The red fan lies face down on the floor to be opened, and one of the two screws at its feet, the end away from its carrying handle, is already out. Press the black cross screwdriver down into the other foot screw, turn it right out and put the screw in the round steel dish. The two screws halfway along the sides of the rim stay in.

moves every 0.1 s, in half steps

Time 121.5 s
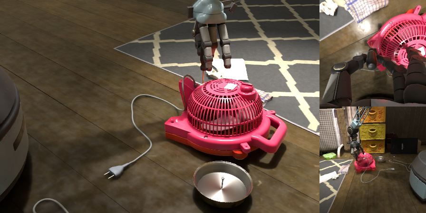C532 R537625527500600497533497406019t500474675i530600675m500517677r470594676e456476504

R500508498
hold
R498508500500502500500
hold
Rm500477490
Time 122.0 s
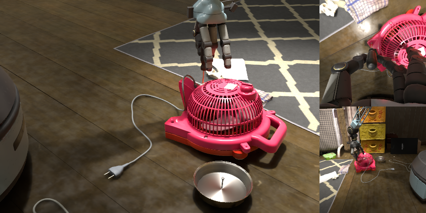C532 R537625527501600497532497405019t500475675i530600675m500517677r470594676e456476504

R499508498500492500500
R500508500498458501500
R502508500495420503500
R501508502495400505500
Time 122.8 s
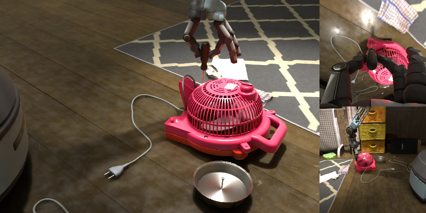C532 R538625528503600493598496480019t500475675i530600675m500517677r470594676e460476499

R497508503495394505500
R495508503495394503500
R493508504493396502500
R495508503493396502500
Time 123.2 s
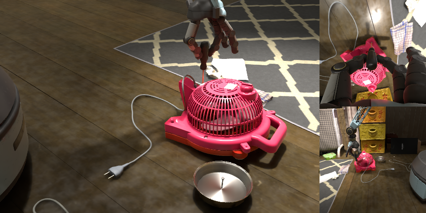C532 R538625529506600492585499552019t500475675i530600675m500517677r470594676e462474494

R493510502495396505500
R492510500495396505500
R492508498495396503500
R490508498493398502500
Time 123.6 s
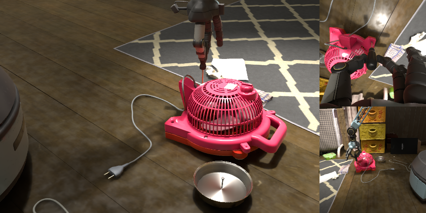C532 R537625530509599494527503596019t500475675i530600675m500517677r470594676e465472488

R493508496493400502500
R492508498495400505500
R493508494495400505500
R494508492495402503500
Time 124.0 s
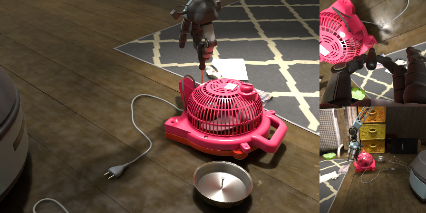C532 R536625530509599497465507593019t500475675i530600675m500517676r470594676e468472480

R494508492495402503500
R496508493495406503500e519518447
R496508493495410503500e519524447
R498508491495410503500e517526448
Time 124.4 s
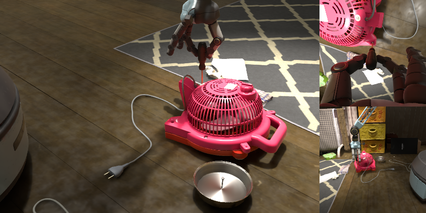C532 R535625529508600500410508543019t500474675i530600675m500517676r470594676e471474470

R498510491495410503500e514528452
R498510491495412503500e517542440
R498510493495410503500
R500510492495408503500
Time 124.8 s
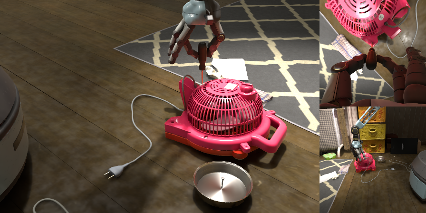C532 R534625528506600501402506480019t500474675i530600675m500517676r470594676e474480459

R501510494495416503500
R501508494498448501500
Re506576432
Re507572438
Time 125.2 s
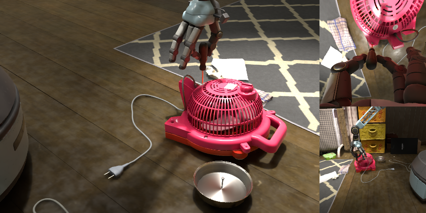C532 R535625527504600502417505444019t500474675i530600675m500517676r470594676e475483455

Re506572440
hold
hold
R498498501500532500500
R495490503502566499500
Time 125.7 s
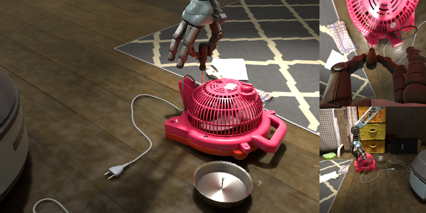C532 R535624527504600501413505451019t500474675i530600675m500517677r470594676e475482456

R495488505502582499500e487450552
R497488503503584497500e485450560
R498492508505584497500e487464554
R499498504505586497500e488478540
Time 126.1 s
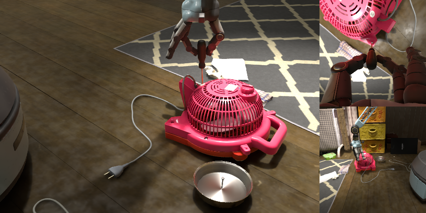C532 R534623528507600501402507518019t500474675i530600675m500517677r470594676e472473466

R501498504505588497500
R501500504505590497500
R503498505503590497500
R503498505502592499500
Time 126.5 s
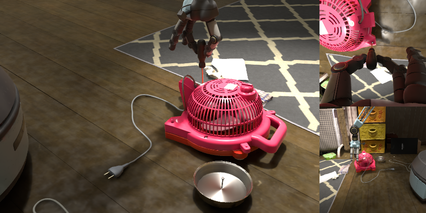C532 R534623529509600498434508575019t500474675i530600675m500517677r470594676e469470475

R503500505505594497500
R503498503505598497500
R503500503505600497500
R506500499505600497500
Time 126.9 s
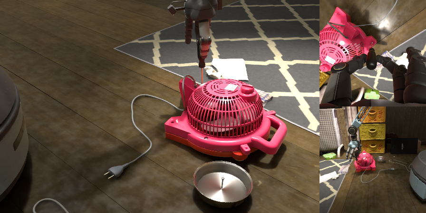C532 R535623530509599495500505600019t500474675i530600675m500517677r470594676e466469485

R506500499505600497500
R504498499505600497500
R504498499505600495500
R503498495505602495500
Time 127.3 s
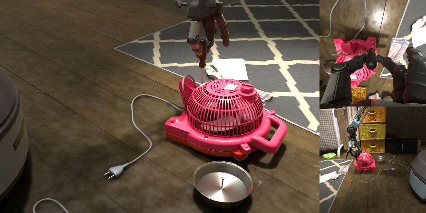C532 R536622529507599493567501574019t500474675i530600675m500517677r470594676e462470492

R503500495505604497500
R503498495505604497500
R501500494505604497500
R499498494505606495500
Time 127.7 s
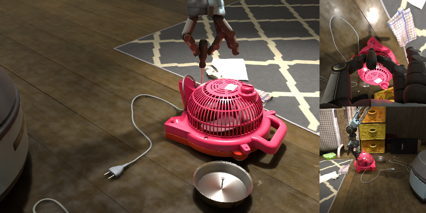C532 R537622528503600492600497506019t500474675i530600675m500517677r470594676e460472498

R499498494505606495500
R498498493505606497500
R498500493507604498500
R496500493505600495500
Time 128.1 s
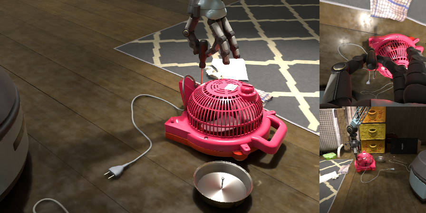C532 R536622527501600494581496442019t500474675i530600675m500517677r470594676e457473502

R495498495505590497500
R495498497505580497500
R497500495502560499500e495494503
R498500501500528498500
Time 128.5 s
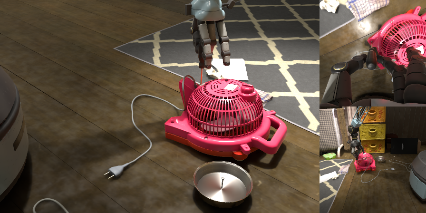C532 R535622526500600497533497406019t500474675i530600675m500517677r470594676e455472505

R500500500500506500500
hold
hold
R505498503500500500500
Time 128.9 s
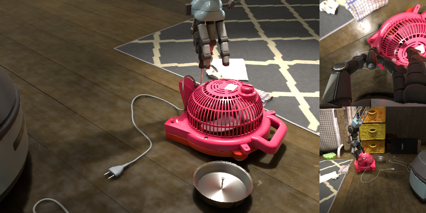C532 R535622526500600497533497406019t500474675i530600675m500517677r470594676e456472504

R509498504
R508500502
hold
R502504500
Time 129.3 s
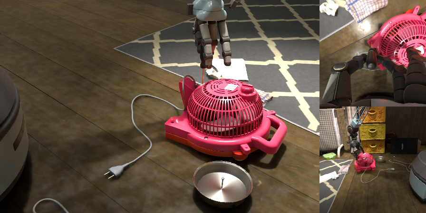C532 R537623526500600496533497406019t500474675i530600675m500517677r470594676e456474504

R500504500
R500506500
R500506500
R500510500
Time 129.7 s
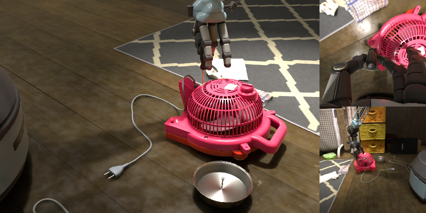C532 R537624527500600497533497406019t500474675i530600675m500517677r470594676e456475504

R500510500
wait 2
R499506498
hold
R499506498500494500500
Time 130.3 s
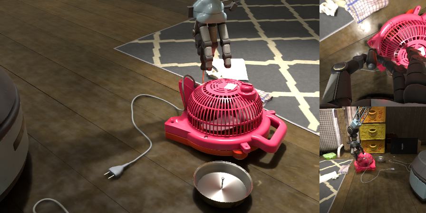C532 R537624527500600497533497406019t500474675i530600675m500517677r470594676e456475504

R500508500498460501500
R502508500495420503500
R503508503495400505500
R503508503495396505500
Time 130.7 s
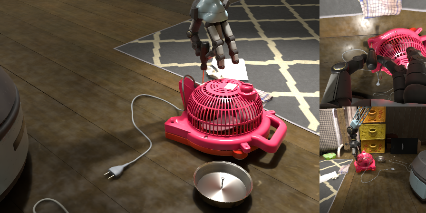C532 R538624527501600495572496431019t500475675i530600675m500517677r470594676e458476501

R501508504495396503500
R499508504493396502500
R497508503493394502500
R497508503493394504500
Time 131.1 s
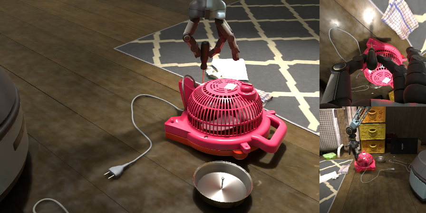C532 R538624528503600492600497499019t500475675i530600675m500517677r470594676e460475498

R496508501495396505500
R495508503495396503500
R493508502495396503500
R493508502493394504500
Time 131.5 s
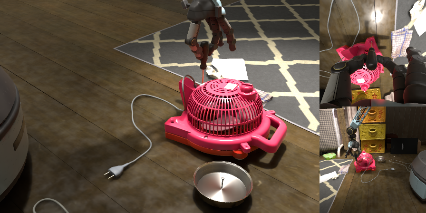C532 R537624529507599493574500567019t500475675i530600675m500517677r470594676e462473493

R494508501493394504500
R494508499495396503500
R492508498495400503500
R491508496495400503500
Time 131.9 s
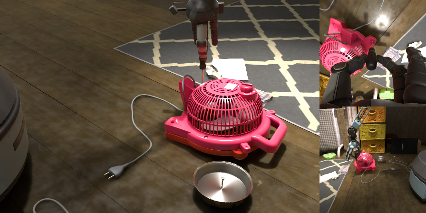C532 R537624530509599494518504598019t500475675i530600675m500517676r470594676e465471487

R491508496493400504500
R493508494493400504500
R495508495495402503500
R496508493495404503500
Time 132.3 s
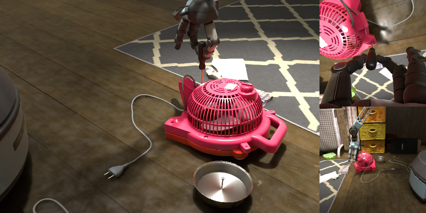C532 R535624530510600498442508581019t500474675i530600675m500517676r470594676e469471478

R496508493495406503500e519518447
R496508493495408503500e522528444
R498508491495410503500
R498508493495412503500
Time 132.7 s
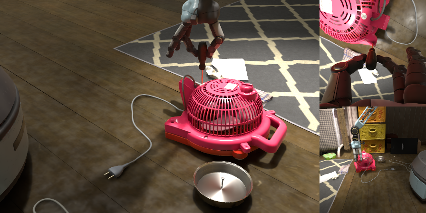C532 R535624528508600500404508527019t500474675i530600675m500516676r470594676e472475467

R498508493495412503500e517542440
R498508493495410503500
R502508492495408503500
R501508496495416503500
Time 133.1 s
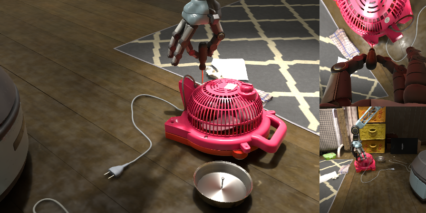C532 R535624528505600502407506464019t500474675i530600675m500516676r470594676e475481457

R501508494498448501500
R501508496
Re507570438
hold
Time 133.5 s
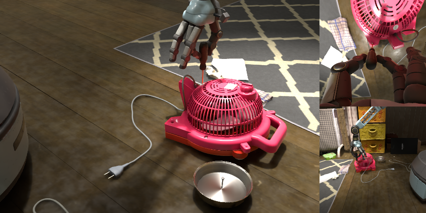C532 R535624527505600502417505444019t500474675i530600675m500516676r470594676e475486452

R501508494500500500500
hold
hold
R496498499500532500500
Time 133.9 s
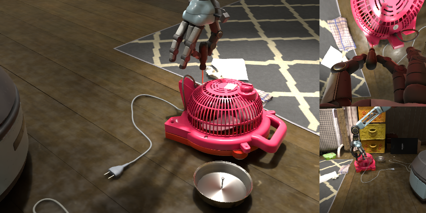C532 R535624527504600502417505444019t500474675i530600675m500517676r470594676e476490447

R496490501502564499500e499458522
R495488505505582497500
R497488505505588497500
R497496503504590499500e476412616
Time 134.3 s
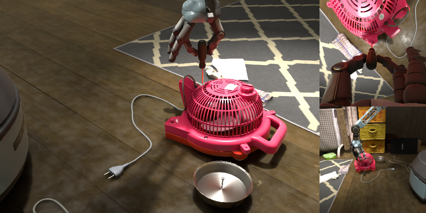C532 R534623528507600501400507495019t500474675i530600675m500517677r470594676e475482452

R501496506505590497500e468410638
R508490508503600495500
R512490503503606495500
R503496503505596497500
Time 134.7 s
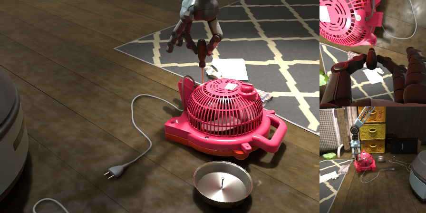C532 R534622529509600499419508557019t500474675i530600675m500517677r470594676e470470473

R501500504505592497500
R501500504505594497500
R503500503505596497500
R504498501505598497500
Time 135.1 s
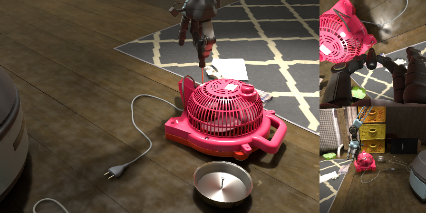C532 R535622529510599496474506596019t500474675i530600675m500517677r470594676e466468483

R504498501505600497500
R504498499505600497500
R505498497505602497500
R503500497505604497500
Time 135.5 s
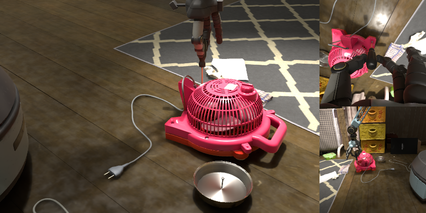C532 R536622529508599493546502589019t500474675i530600675m500517677r470594676e463469491

R503500497505604497500
R503500497505606497500
R503500497505606497500
R501500494505606497500
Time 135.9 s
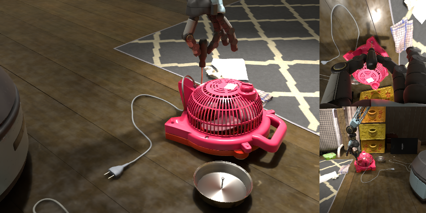C532 R536622528504600492595499531019t500474675i530600675m500517677r470594676e460471497

R499498494505604495500
R499498494505606495500
R498498493505606495500
R498500493507606498500
